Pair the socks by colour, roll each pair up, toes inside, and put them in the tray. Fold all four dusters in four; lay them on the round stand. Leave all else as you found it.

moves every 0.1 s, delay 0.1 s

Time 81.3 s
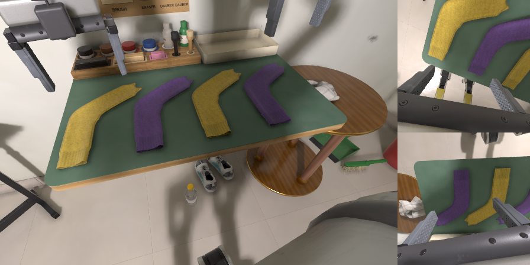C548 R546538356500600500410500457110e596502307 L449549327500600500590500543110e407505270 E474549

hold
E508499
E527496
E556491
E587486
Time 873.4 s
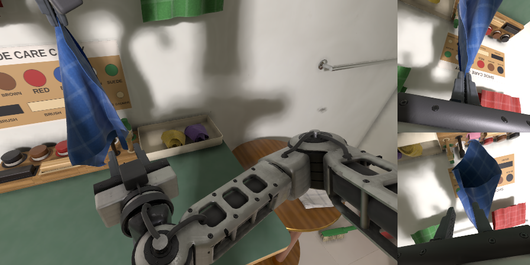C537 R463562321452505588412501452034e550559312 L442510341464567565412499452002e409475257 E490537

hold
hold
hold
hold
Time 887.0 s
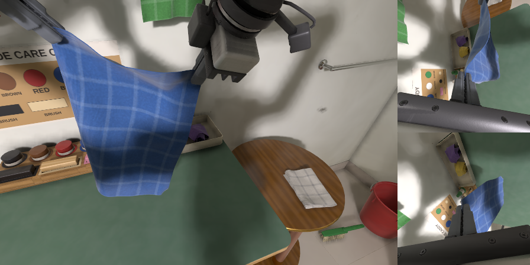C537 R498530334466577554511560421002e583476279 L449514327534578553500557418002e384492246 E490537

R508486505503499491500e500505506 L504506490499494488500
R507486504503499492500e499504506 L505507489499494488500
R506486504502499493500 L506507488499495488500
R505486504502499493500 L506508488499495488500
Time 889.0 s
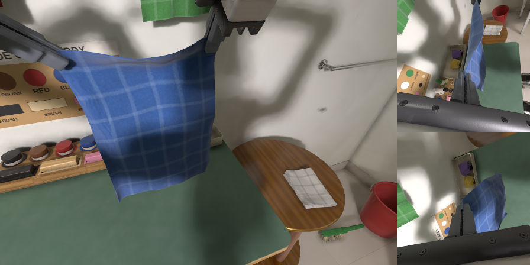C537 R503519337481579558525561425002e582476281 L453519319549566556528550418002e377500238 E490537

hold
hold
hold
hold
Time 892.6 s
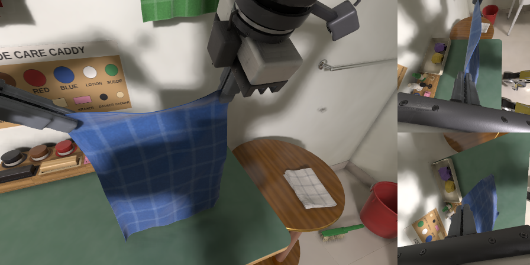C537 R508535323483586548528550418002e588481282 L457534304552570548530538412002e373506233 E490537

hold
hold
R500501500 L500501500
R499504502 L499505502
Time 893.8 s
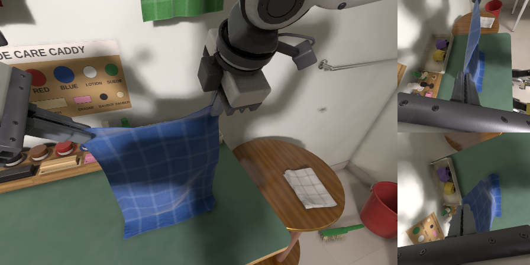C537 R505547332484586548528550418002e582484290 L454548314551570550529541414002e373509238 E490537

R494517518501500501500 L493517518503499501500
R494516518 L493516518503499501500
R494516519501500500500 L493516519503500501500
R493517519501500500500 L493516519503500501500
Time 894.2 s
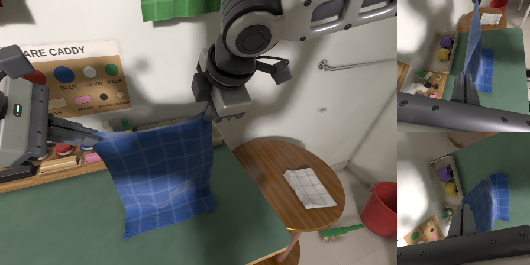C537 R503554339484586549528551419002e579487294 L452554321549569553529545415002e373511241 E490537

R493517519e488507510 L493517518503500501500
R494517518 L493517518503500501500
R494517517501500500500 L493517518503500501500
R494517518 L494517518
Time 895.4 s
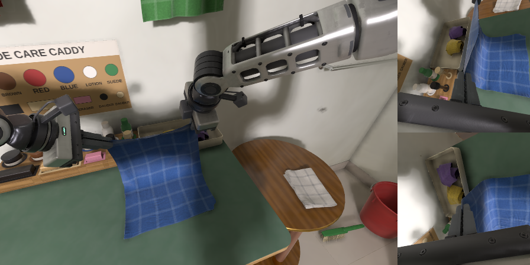C537 R495578364484585550528552419002e564505310 L443578345548566558527552419002e378520258 E490537

R495518516 L494518517
R494518516 L494518516501500500500
R494517515 L494517515
R496513512 L495513512
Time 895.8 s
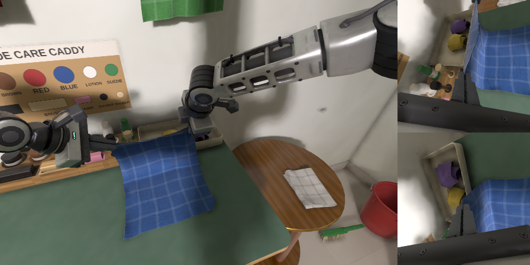C537 R492586371484585550528552419002e559512313 L441586352548565559527553419002e380525263 E490537

R497509508 L497509508
R499504504 L498504504
hold
L500500500
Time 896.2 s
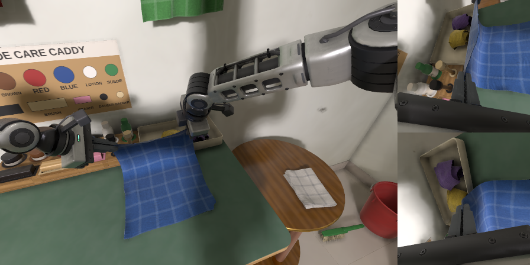C537 R491590374484585550528553420002e558514314 L440590355548565559527553419002e380528265 E490537

hold
hold
hold
R501496497 L501496497
R502492494 L503492494e499490497
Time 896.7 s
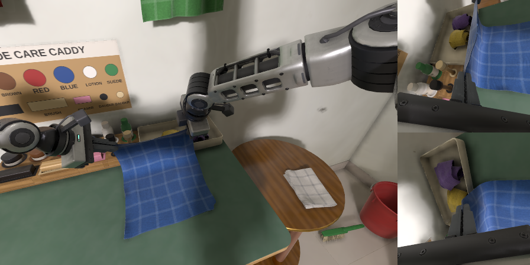C537 R491590374484585550528553420002e558514314 L440590356548565559527553419002e380528265 E490537

R504489490500500501500 L505488490501499500500e498485494
R505488486 L506488486e498485493
R506491481 L507492481e495491489
R507496479501500500500 L509496478e494499489
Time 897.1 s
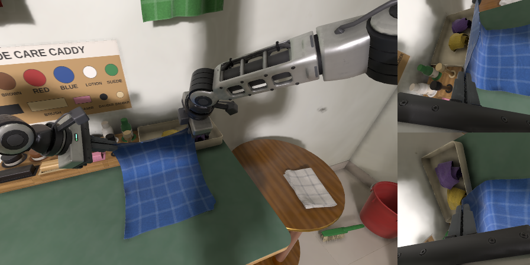C537 R493585370483585550527553420002e561510312 L442585351547565560527554420002e379522262 E490537

R508502478 L509501477e492505487
R509504478 L509504478501501500500e491511486
R508506477e517504498 L508506478
R508506478500500501500e516507499 L508507478501500500500
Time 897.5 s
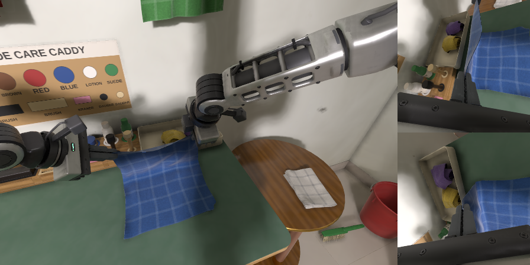C537 R496585360483584551527554420002e566507310 L445585342547565560527554420002e376524257 E490537

R508508479501500501500 L508508479
R508510479 L507510480
R507512480 L507512481501500500500
R507514482 L507514482
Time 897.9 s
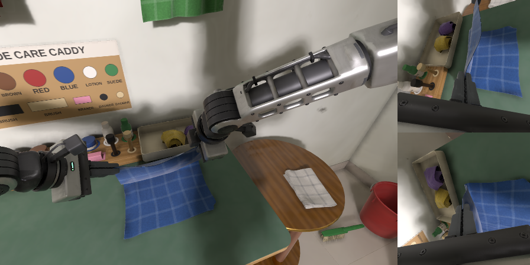C537 R500589351482583552526555421002e572509310 L448589332547564560527555421002e374529252 E490537

R506516483501500500500 L507516483
R506518483 L506517484501500501500
R506519485 L506518485
R506519486 L505519486
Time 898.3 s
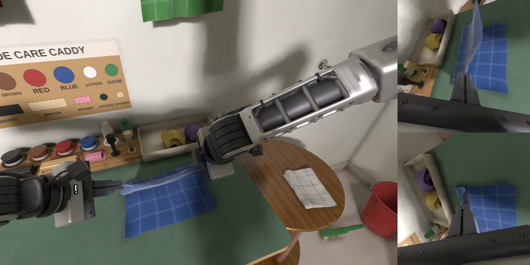C537 R503596342482583553526556421002e575514310 L452596324547564561527556422002e372538248 E490537

R504520487501500500500 L505520487501500500500
R504521489e506525503 L504521488
R504522490 L504522489501500500500
R504522490501500500500 L504521491
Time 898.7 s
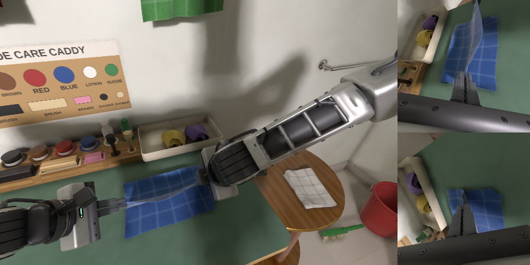C537 R505605337482582554526557422002e576523312 L454605318547563562527557422002e373545247 E490537

R503521490 L504521491
R503519490e503520501 L503519491
R503515492e506520499 L503515492e500506498
R503511495e506516498 L502511494e501506499
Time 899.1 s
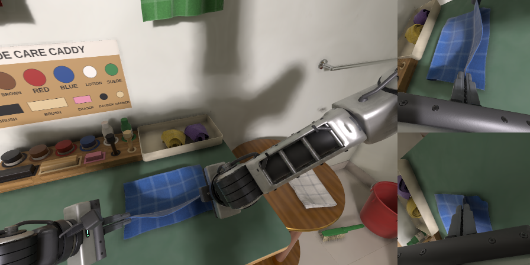C537 R506614332482582554526557422002e577532312 L455614314547563562527557423002e373550246 E490537

R501506497 L501506497
L500502499
hold
hold
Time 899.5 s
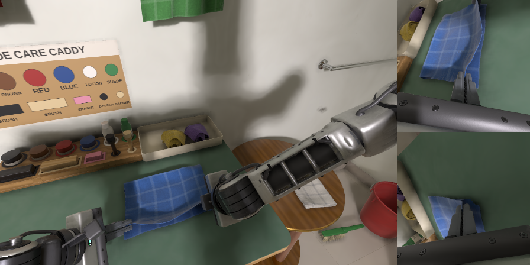C537 R506616331482582554526557422002e578534312 L456616313547563562527557422002e374551245 E490537

hold
hold
R500500500500499500516 L500500500501500500516
hold
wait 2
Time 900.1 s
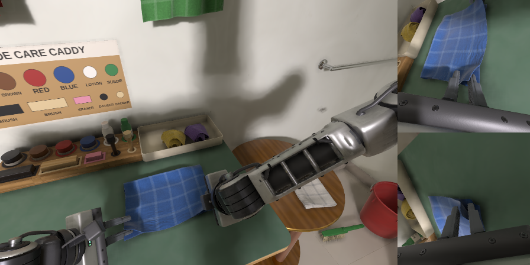C537 R506616331481582554527557422018e578534312 L455616313547562563527558423018e374552245 E490537

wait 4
R501499498 L498500497499500500500
R502497495 L496498494
R503495492499501500500 L494496492
R504493490 L492493491499500500500
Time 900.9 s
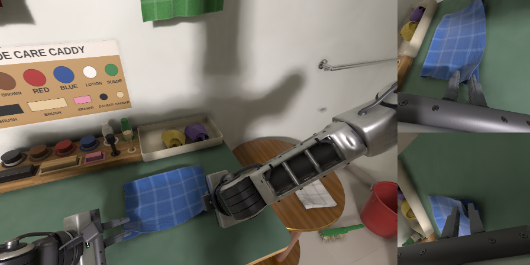C537 R507615330481582554527557422018e579533311 L454616311547563562527557423018e372550243 E490537

R504491490498500499500 L491490491
R504490491497500499500 L492488493
R503489492497500499500 L493488494
R503489492497500499500 L494487496
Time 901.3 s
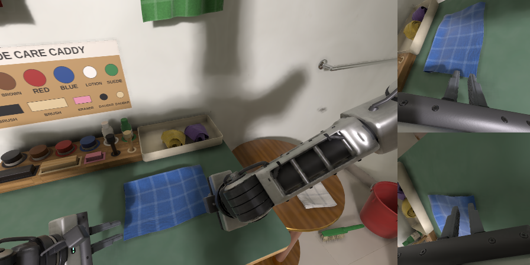C537 R508612326482584552526555421018e580531311 L451612308547563562527557422018e371547239 E490537

R502491494 L495488497
R501493497 L497492498
R500496499499500500500 L499496499
hold
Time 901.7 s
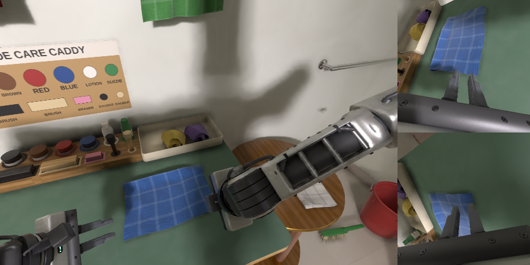C537 R509607324483585549527552419018e582528310 L449607307547563562527557422018e369543235 E490537

hold
R500498502500498499536 L501498501499498500536
R500496503500495498500 L502495501497495500500
R500494505499493498500 L503493501495491499500
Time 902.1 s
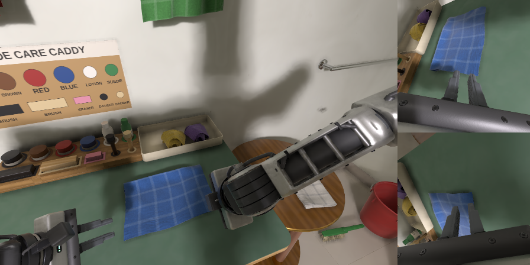C537 R509607324483586548529551419042e582527310 L449606307545564562528556422042e370543235 E490537

R500492506498491497500 L504491501494489499500
R500491507498490496500e503482497 L506491502493488499500
R500491508498489496500 L507491503493487498500
R499492509499489497500 L508491503493487498500
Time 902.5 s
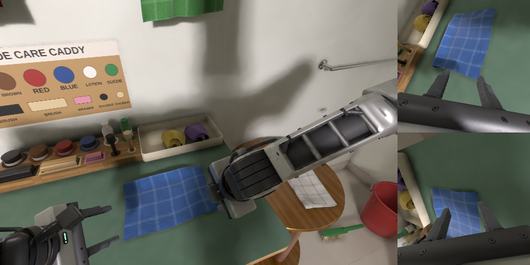C537 R509604326481588544541548422054e583522309 L451603307537568563540549423054e370543239 E490537

R499492509499489497500 L508492502493487499500
R498493509498489496500 L509492503493487499500
R498494509498489496500 L509493504493487498500
R497495510498489496500e500496499 L510495504492487498500
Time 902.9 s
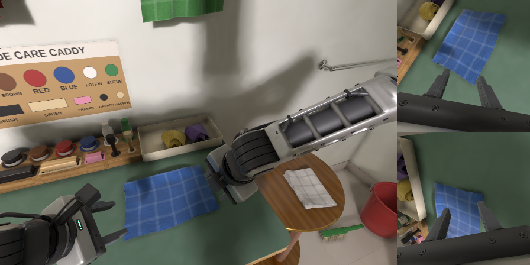C537 R508600331478590538557543430054e584516307 L455599309525575561558539428054e375546252 E490537

R497496510498489496500e502503499 L510497504492486499500e516500532
R498498510498489497500 L511498505493487499500
R498499510498489497500 L511499504493487498500
R496500510499488496500 L512500504493487498500
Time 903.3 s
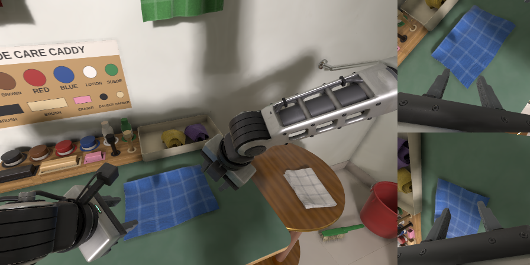C537 R508599335477592532570538440054e584516307 L460597310515581556572529438054e382546265 E490537

R495500511499488496500 L513501505492487499500
R495501513498488496500 L514502506492487499500
R494501514498487496500 L515502506493487498500
R493502515498487496500 L516503507493487498500
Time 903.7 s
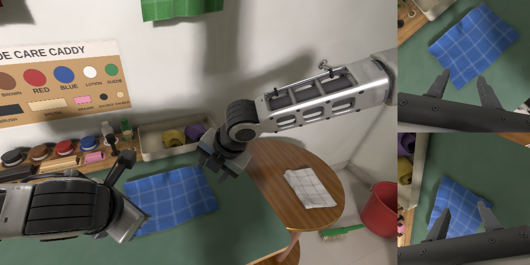C537 R506599340478594526581533451054e581515308 L465598312508586550583522449054e389548274 E490537

R493502515498488496500 L518503507493487498500
R494502516498488496500 L519502508493487498500
R494503516498488496500 L519503508492487499500
R493503516498488496500 L519503508492487499500
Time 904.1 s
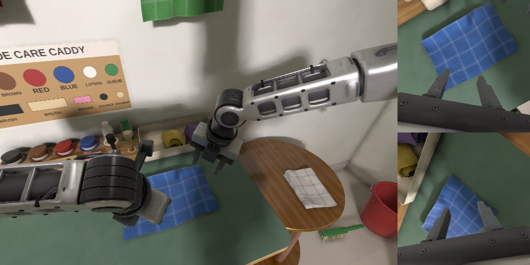C537 R503599346479596519590526466054e575518311 L472599315501591541592515464054e400550283 E490537

R493503515499488497500 L520504508493487498500
R494503514499488497500e484506505 L521504509493487498500e527502513
R494504513498488496500 L521504509493487498500
R494504512498487496500 L521504509493487498500
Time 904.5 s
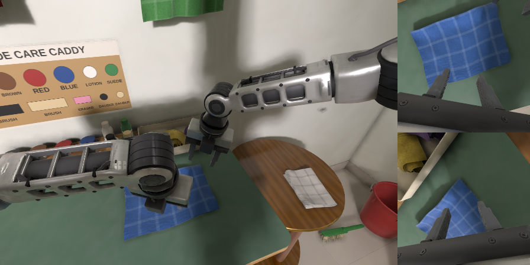C537 R500601354482598512597519484054e567522314 L482601319495596528598509485054e416552290 E490537

R495505510498487496500 L521505509493488498500
R496506508499488496500 L521506510493488499500
R496508507499488496500 L520508510493487499500
R496511506498487496500 L521511510493487498500
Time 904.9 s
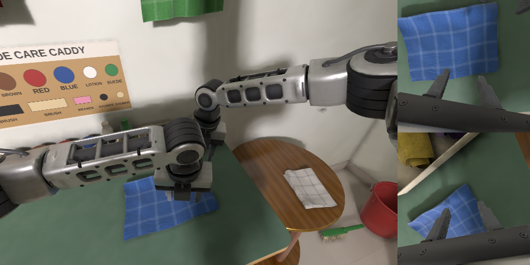C537 R498604358487599506599513503054e560527316 L491603324493598516600507503054e428555294 E490537

R497515504498487496500 L522515511493487498500
R497517503498487496500 L521518512493488498500
R497517503499488496500 L520518511494489498500
R497515502499491497500 L516515509495491499500
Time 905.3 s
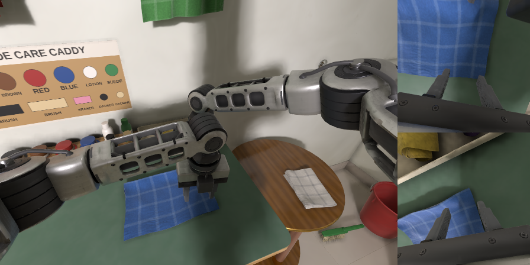C537 R496609359492600501598508520054e555531316 L500609328493600505598506519054e438557294 E490537

R498511501499494498500 L511511506497493499500
R499505500 L506506503499496499500
R500501500500499499500
R500500500
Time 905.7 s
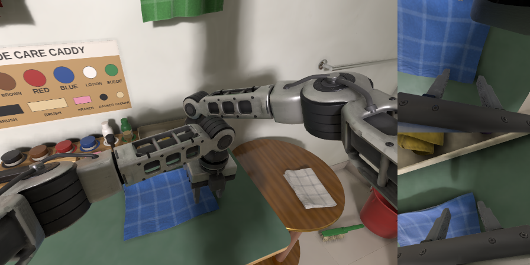C537 R495614360495600499596505529054e550535316 L505614330495600499595505530054e446559294 E490537

hold
hold
R500501500 L500501501
R500503500 L500503501
R500505500e497499500 L500505500
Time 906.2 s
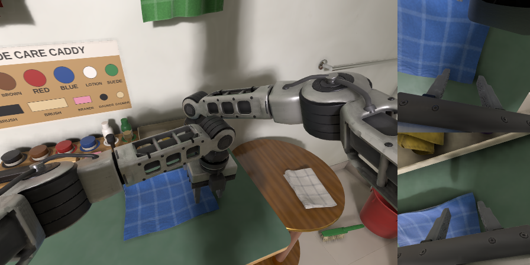C537 R495614360495600499595505529054e550535316 L505614331495600499595505530054e446559294 E490537

R500505500 L499505500500500499500
R500505501 L499506500
R500507500 L500506500
R500507500 L500507500
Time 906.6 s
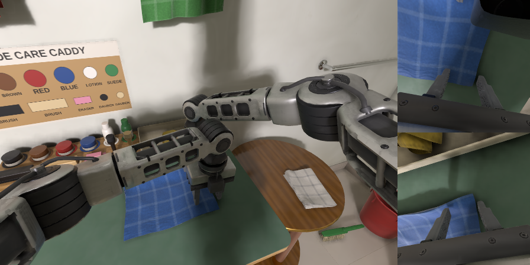C537 R496617360495600499595505529054e549537316 L504617331496600499595504530054e446560293 E490537

R500507500 L500507500
R500507500 L500507500
R500506500 L500506500
R500505500 L500505500
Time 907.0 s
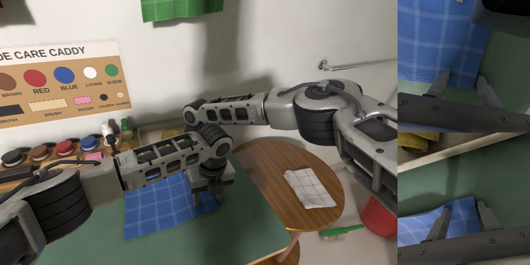C537 R496620360495600499595505529054e548538316 L505620331496600499595504530054e446561292 E490537

R500504500
L500504500
R500504500500500500500
hold
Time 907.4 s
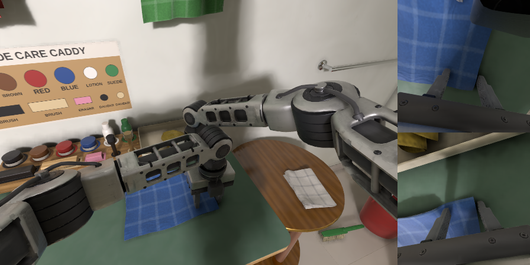C537 R496620360496600499596504529054e548539316 L505620331496600499595504530054e446562293 E490537

hold
hold
R498504499500500500497 L498504500499500500497
R496504499 L496504499
R494504498499499501497 L494504498500500500497
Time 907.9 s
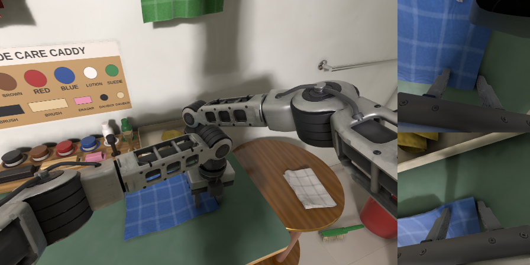C537 R495620360497600500596503529052e547539316 L505620331496600499595504530052e446562293 E490537

R493504497 L493504498
R493504497500500501497 L494504498500500501497
R492504497 L493504499
R495504498500500501497 L495504499499500500497
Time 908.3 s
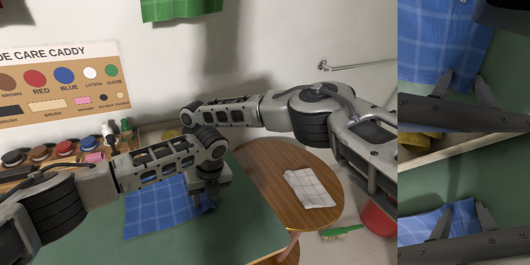C537 R494620360497600499596503529046e546539316 L503620330496600499596504529045e444562292 E490537

hold
R498504499499500501497 L498504500500500500497
hold
R498504499500500500497 L499504500500500500497
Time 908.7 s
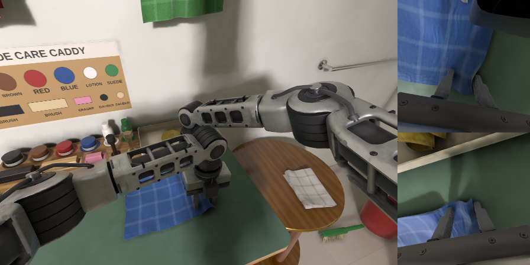C537 R493620360496600499596504529040e546539316 L502620330496600499596504529038e443562292 E490537

hold
R499504499500500500497 L499504500500500500497
hold
R501504500499500500497 L500504501500500499497
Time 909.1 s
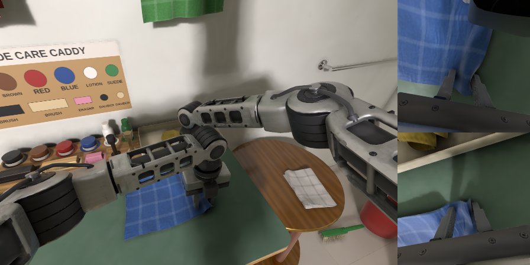C537 R493620359496600500596504529034e546539316 L502620330496600499596505529033e443562292 E490537

hold
R501504500500500500497 L500504501500500499497
R500504499 Le498499501
R500504499500500499497 L500505500501500500497
